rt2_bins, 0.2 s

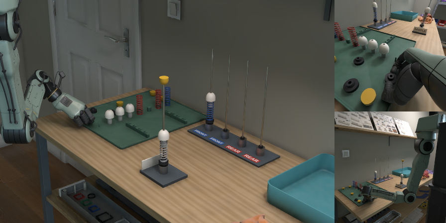R 463 290 4, 47 16 -87, 33 -95 0, 15, tips 23 32 128, 23 79 129, 8 53 86, -13 48 76. Base. Camera -289 -1628 947, 47 79 -40, 86 -51 1

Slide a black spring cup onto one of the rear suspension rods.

0 129 127 139 128 128 128 255 128 129 127 128 126 128 128 128 126 128 128 127 128 128 128
